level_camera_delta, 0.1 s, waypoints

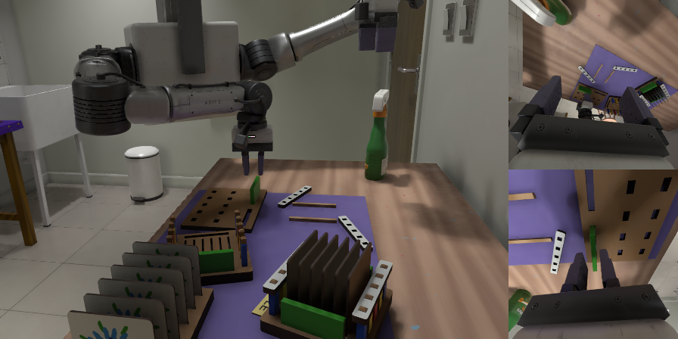R -10 310 922, 0 100 0, -100 0 6, 23. L 279 34 967, 0 100 0, 11 0 -99, 94. Base. Camera 413, -1 32 95, 100 3 0

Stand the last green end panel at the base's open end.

R503515515500514500500 L501500500500498500500 B500500500
